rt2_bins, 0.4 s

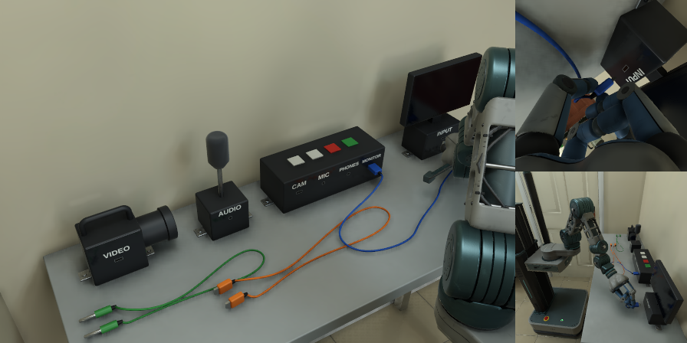R 627 -367 61, 63 -63 -46, 30 -34 89, 3, tips 0 -19 160, -15 0 130, 0 3 149, 23 0 97. Base. Camera -98 526 785, 72 -34 -60, -44 -90 -2

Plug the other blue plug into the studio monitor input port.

0 132 127 126 123 126 116 255 128 128 128 128 128 128 128 128 128 128 128 128 128 128 128
